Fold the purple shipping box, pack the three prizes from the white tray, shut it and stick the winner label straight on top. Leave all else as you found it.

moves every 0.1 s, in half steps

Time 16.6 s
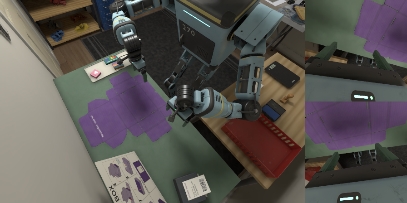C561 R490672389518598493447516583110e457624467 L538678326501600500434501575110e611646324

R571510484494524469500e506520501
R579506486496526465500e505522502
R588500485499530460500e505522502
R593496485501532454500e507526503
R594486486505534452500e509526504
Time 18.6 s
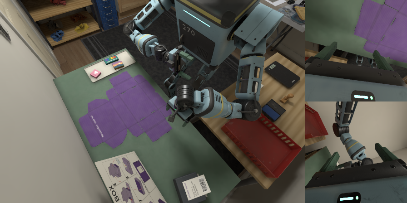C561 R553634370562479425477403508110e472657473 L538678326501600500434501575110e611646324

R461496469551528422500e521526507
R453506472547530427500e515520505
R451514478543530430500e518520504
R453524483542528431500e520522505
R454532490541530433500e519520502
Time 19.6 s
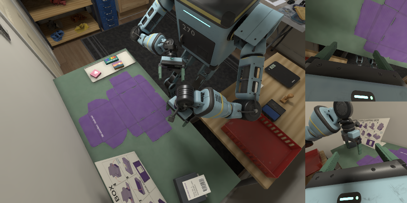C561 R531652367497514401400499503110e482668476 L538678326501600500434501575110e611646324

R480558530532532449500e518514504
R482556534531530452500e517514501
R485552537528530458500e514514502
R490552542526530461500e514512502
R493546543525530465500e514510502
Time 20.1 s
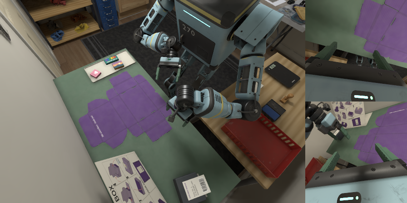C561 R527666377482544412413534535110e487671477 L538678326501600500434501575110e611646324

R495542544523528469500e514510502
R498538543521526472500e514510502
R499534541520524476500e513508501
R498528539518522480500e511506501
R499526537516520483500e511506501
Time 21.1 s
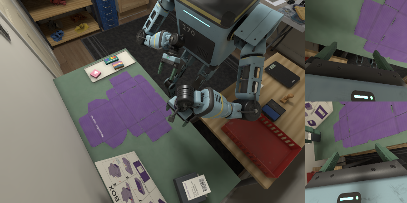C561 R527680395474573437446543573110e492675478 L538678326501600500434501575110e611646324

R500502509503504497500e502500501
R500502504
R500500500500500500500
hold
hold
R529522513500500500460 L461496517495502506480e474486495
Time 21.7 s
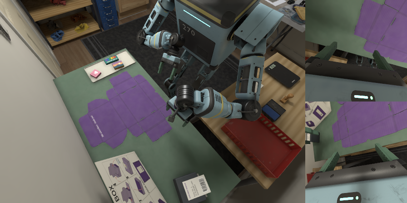C561 R527680396473574438447542574110e492675478 L538678326501600500434501575110e611646324

R559548525500500500460 L420492536490504513500e448468489
R558568527500500500460 L403488544488506517500e432460491
R540578518500500500460 L406488543488504517500e430474503
R522588510500500500460 L408492542489504515500
R511584505500500500460e503504532 L406492543489506515500
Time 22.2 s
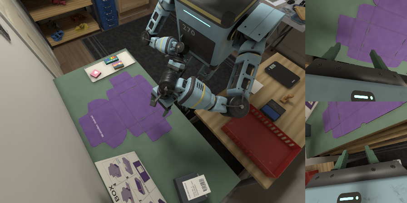C561 R539701401473574439447542574044e500680486 L512676338487598489438500578090e594639324

R503554503500500500460 L406490543489506515500
R500518500500500500463 L407492541488504517500
L409508540488504517500
R500498500 L416530539489506515500
L434556529493504510500
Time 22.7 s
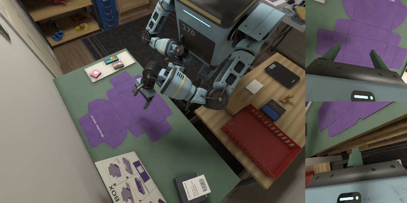C561 R539705401473574439447542574000e499680488 L488679349473594480442500581090e575641334

L453580520
L467594514
L478592510
L491560505
L498522499
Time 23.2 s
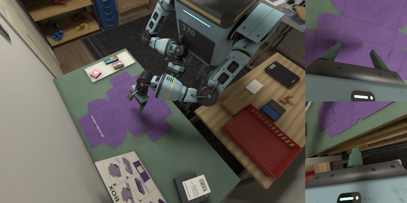C561 R539705401473574439447542574000e499680488 L481698351472594480442500581090e571648343

hold
L502502501
L499504502
L489522499
L481544498
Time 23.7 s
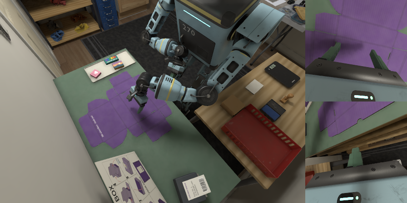C561 R539705401473574439447542574000e499680488 L480702351472594480442500581090e570649344

L477554498
L477552498
L484542497
L494530499
L498522499
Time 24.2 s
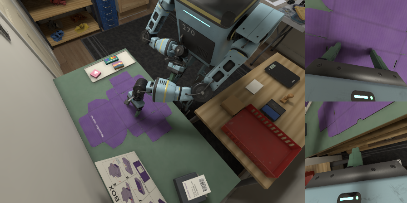C561 R539705401473574439447542574000e499680488 L475713351472594480442500581090e566651350

L500518500
L500516500
hold
hold
L522516499
L546516497
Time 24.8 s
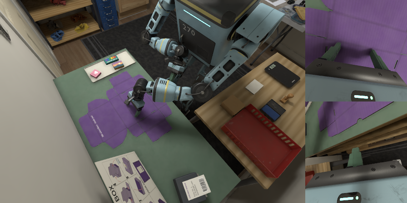C561 R539705402473574439447542574000e499680488 L476713351471593479442501582090e567652350

L562516495
L564516494e555514466
L565516497
L563516496
L563516496
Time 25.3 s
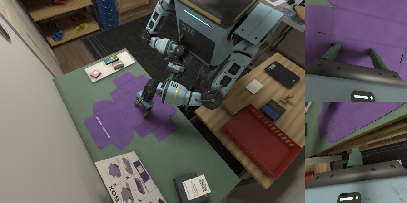C561 R539705401473574438447542574000e499680488 L490713350471593478443501582090e580655342

L563516496
L563516496
L565516497
L565516497
L561516497
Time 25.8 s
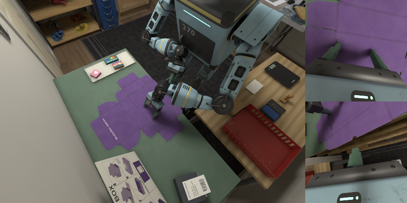C561 R539705401473574438447542574000e499680488 L505713350470593478443501582090e594657336

L541516497
L521516498
hold
hold
L527516499
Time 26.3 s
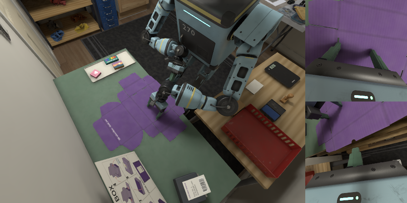C561 R539705401473574438447542574000e499680488 L509713349471593479443501582090e597658335

L543516498
L538516498e529498489
hold
hold
hold
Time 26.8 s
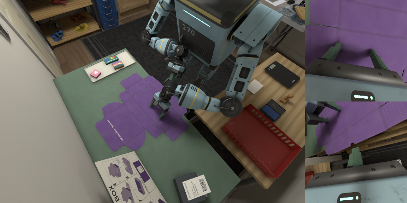C561 R539705401473574438447542574000e499680488 L514713349471593479443501582090e601657333

R490532498500492500500 L509518500
R480560495500486500500 L509520500
R476564489500490500500e473486516
R481552480501494498500
R483544470
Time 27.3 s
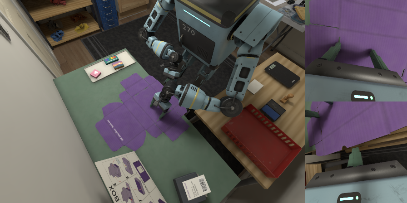C561 R534718398478574437442542569000e495678491 L514713349471593479443501582090e601657333

R484532468500498500500
R490498478
R493464490e488494488
R493450492e484492486
R486450487e483490484
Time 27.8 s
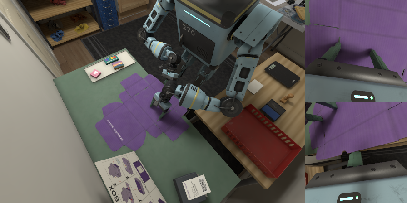C561 R532714394479574437441542569000e493677488 L514713349471593478442501582090e601657333

R477450483
R470452480
R462454478
R456458476
R451466469e469476481
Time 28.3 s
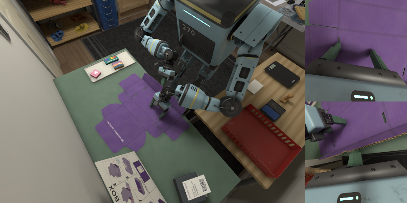C561 R523703389479575437441542569000e488673484 L513713349471593478442500581090e601657333

R448478461e471476478
R451494458e479482484
R456508462e488488488
R460518467e493492492
R468526474e495496496
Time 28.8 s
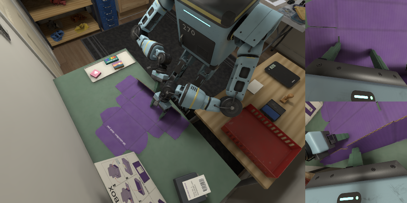C561 R512704380479574436441542569000e483669480 L514713349471593478442501581090e601657333

R479518484
hold
hold
hold
R502484521506480507500
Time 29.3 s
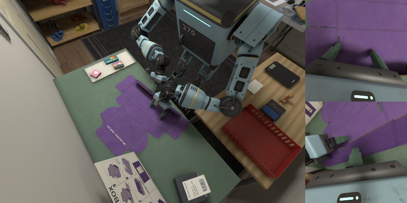C561 R511704379480574436440542568000e482668480 L514713349471593478442501581090e601657333

R509462544509456513540
R517464550511442518500e439444527
R526476545511436518500e442440517
R516482532513434519500e444434507
R500482520513432519500e446426497
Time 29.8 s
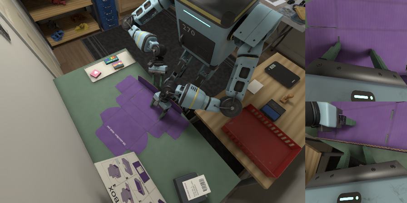C561 R516696390503579439407524527040e468655485 L514713349471593478442501581090e601657333

R488478512513432519500e449418492
R484478510513432519500e455418484
R487486505513432519500e465424475
R491496500513432519500
R495498496513434519500
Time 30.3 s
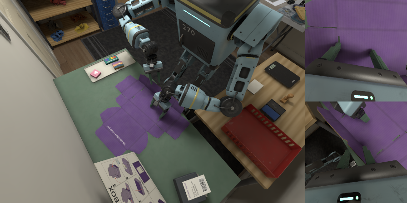C561 R513693392521588457406506467040e458634480 L514713349471593478442501581090e601657333

R496502494514434517500
R497504492514434517500
R499510493511438518500
R504532486508460512500
R507558479e518520464
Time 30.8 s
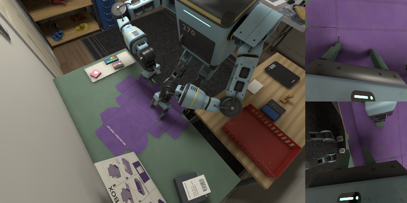C561 R513698390525594477432500427041e458627466 L514713349471593478442501581090e601657333

R512570475500498500500e520532470
R504576467497502501477
R494562464
R480524467494504504463
R485506480
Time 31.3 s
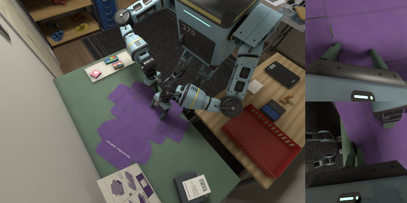C561 R515709386526594479432502427000e462633460 L514713349471593478441501581090e602657333

R488504488495502502500
hold
hold
hold
R495482498
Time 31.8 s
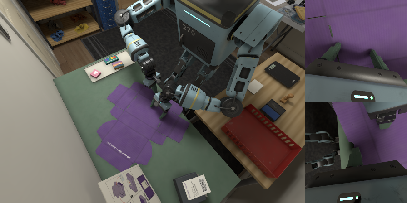C561 R514709385525594477432500427000e462633461 L514713349471593478441501581090e602657333

R491462496500500500540
R489452495500496500500
R486452496500490500540
R478454495500484500540
R471458491500482500528
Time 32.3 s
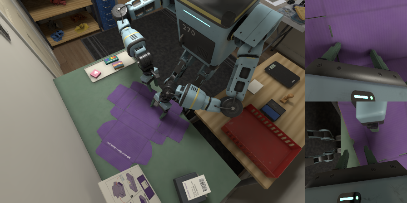C561 R510696383527594479438500421054e460627462 L514713349471593478441501581090e602657333

R459472488500480500500
R456486486500480500500e496482498
R467494490500488500500
hold
hold
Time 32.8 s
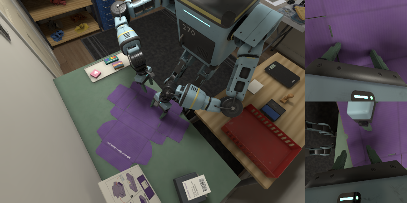C561 R502693381529594482447500415060e459623461 L514713349471593478441501581090e602657333

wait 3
R499504497
hold
hold
R498502499
hold
hold
R503508508486500511485
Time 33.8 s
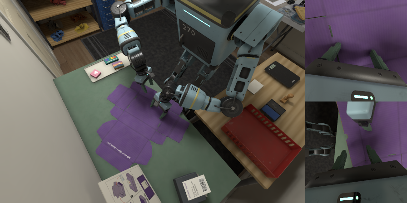C561 R502693381529594482447500415060e459623461 L514713349471593478441501581090e602657333

R507516519470500522500
R511518525463502527500
R512518521463502527500
R510522511468500523500
R507530503474500519500
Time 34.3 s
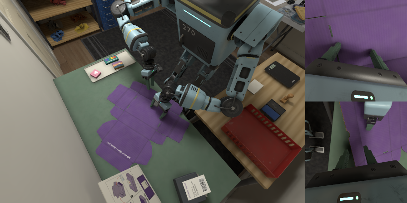C561 R505698386508588454451463421045e457628472 L514713349471593478441501581090e602657333

R505538489484500510500
R502540477494500504497
R493524466
R487504466503500499492
R484492468512500492500
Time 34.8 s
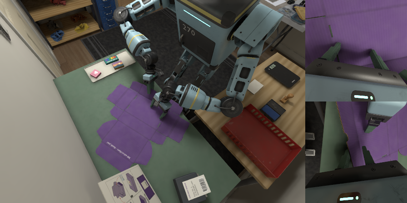C561 R505704381504585448452456424036e460634469 L514713349471593478441501581090e602657333

R484490468521498483492
R485496469528498478500
R490504474534500474492
R496512480537500473500
R500518485535500476495e526502448
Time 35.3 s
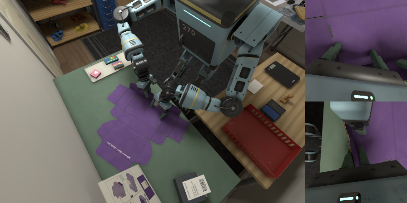C561 R502704374523593473447488416021e462628457 L514713349471593478441501581090e602657333

R508528493522500486500e521510463
R510532498507500494484
R507524503
R500508500
R500508500
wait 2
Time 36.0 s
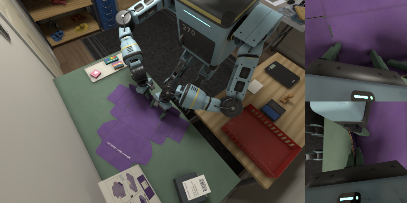C561 R504709373529594481447499415003e465630452 L514713349471593478441501581090e602657333

R500506500 L507486499
R497504501 L507458494
R494504513502510501500 L487450494
R492504527502518501500 L469470501
R491504535501522498500 L456488509
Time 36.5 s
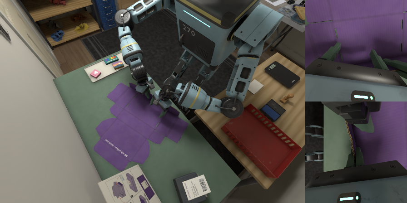C561 R503709375527594480442499418003e463629455 L512705348472594480442500581090e599655332

R492504536501522498500 L454498510
R495504535501522498500 L454502510
R496504533501522498500 L454502510
R493504534501522498500 L453502512
R493504534503522499500 L456502511e458492516
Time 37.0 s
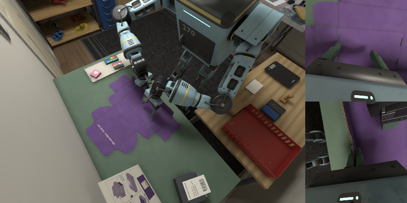C561 R501709384523594474427499432003e459629465 L499705351472594480442500581090e587655337

R493504534503522499500 L454502510
R495504531500520500500 L454502510
R495504520 L453502512
L458502510
R499504502503502499500 L475502506
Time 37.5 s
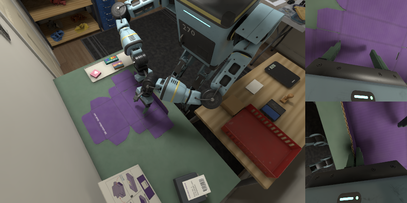C561 R499709390519594471419499441003e457629471 L487705354472594480442500581090e576653342

hold
L498500499
hold
L500504500
L501522498
L504538495500498500500
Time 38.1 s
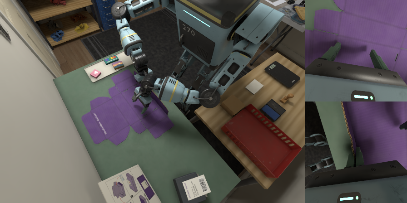C561 R499709390520594472419499442003e457629471 L486707354472594480442500581090e575653343

L503536497
R500504500501502498527 L501528498
L500522500
R497500501 L500520500
R488482497500500500500e494482499 L500518500
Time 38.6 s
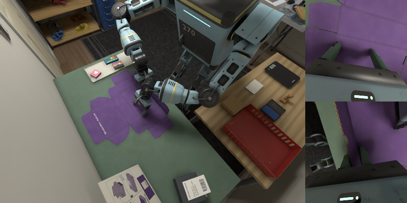C561 R499709391520594472418500442030e457629471 L486713353472594479441501581090e576655345

R478468495500498500500
R473464492
R470468489500498500500
R466486482
R464502477
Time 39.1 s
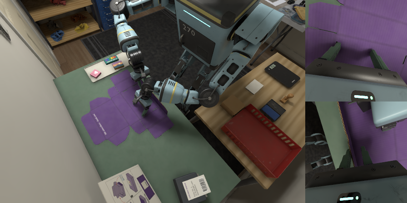C561 R493702389520594472419500441030e456624472 L486713353472594479441501581090e575656345

R467514476
R471520478
R475524482
R481526485
R487518490
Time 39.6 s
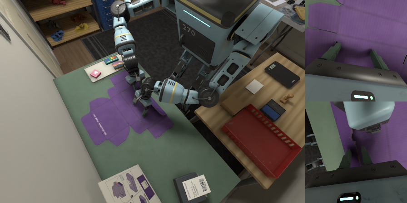C561 R487706384521594473419501441031e457626469 L486713353472593478441501580090e575656345

R494512495
R502500501
R511488509e495484506
R519482515
R525482518
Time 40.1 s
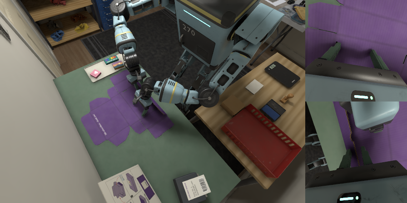C561 R489703386520594473419500441030e456624470 L486713353472594478441501580090e575655345

R528488520 L503518499
R528496520500500500488
R525514512
R523530504
R521540498
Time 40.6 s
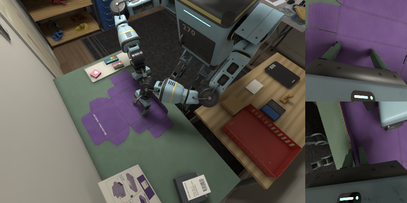C561 R496704390520594472419500441018e456625472 L486713353472594478441501580090e575655345

R516538499500500500482
R511524501
hold
R505508502
hold
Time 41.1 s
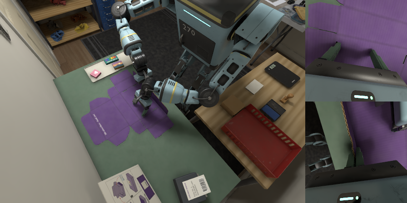C561 R499708390519594472420499440003e457628470 L486713353472594478441501581090e576655345

hold
R502506501 L504476486
R498504499503498497500 L508438473503502499460e509472465
R498502499 L510418458499512502460e517460453
R498502499500500500500 L516432455495526502460e529464452
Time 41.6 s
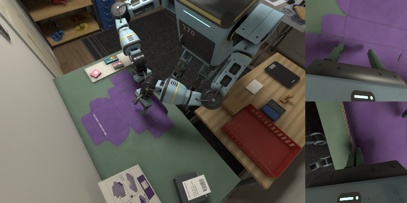C561 R498708390521594473420500440003e457628470 L488702348471594480444501583068e578651339

L521458450490546502460e545470450
L523484445488564503460e556474451
L525496441486570502461e562474456
L526498439485572504500e560472459
L527498440485572504500
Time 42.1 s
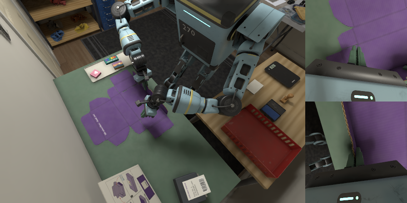C561 R498708389520594472420500440003e457628470 L494696333460591489496510599000e592643327

L529502441485570504500
R500500500497500497500 L527498440485570504500
R499496502494500495500 L525500441486570502500
R499494502492500494500 L524500443486568502500e518472484
R499494502493500492500 L522502446487566505500e512476488
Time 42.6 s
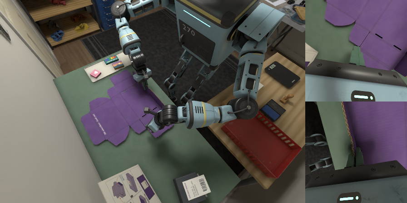C561 R498708390522593470420499440003e457628473 L501696317455589506556523579000e602636320

R499494502491500491500 L509522460489554504500
R498494504491500491500 L490550478490536502500
R498496504492500494500 L483546494496520500500
L492522498
R503502499495500496500 L500504500
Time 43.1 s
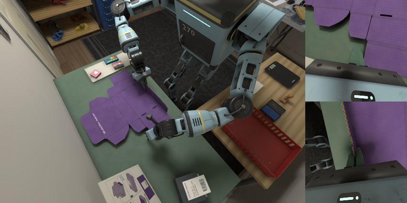C561 R497706390525591466420499440003e456628476 L500704311457589515577528558000e597638322

hold
hold
L495512502
L488526503
L482536505
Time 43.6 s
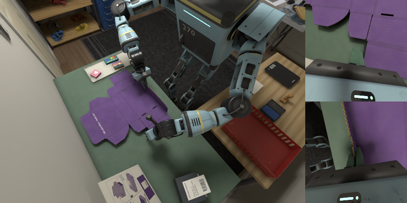C561 R498706390525590465420499440003e456628476 L500706312457589515576528558000e595639323

L481536507
L480524515
L478510525
R501504498499500497500 L480502524
R503510499504500502500 L490502513
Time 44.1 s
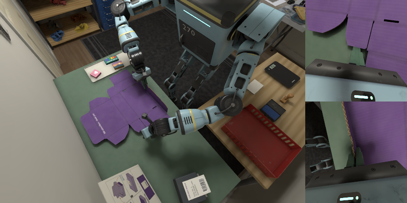C561 R498706390525591466420500440003e456628476 L494712316457589514576528558000e590642327

R503512497505500502500 L494502508
R504512495505500504500 L495502506
R502512495505498504500 L494502508
R504514495506498505500 L494502508
Re504498482 L493492510
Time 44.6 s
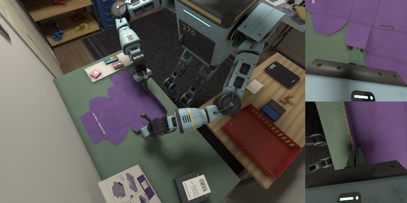C561 R498708390521593471420499441003e457629472 L493712317457589514576528558000e589642328

R503512499 L490478513
L488470517
L486468520
L484470521
L482474520e491484496
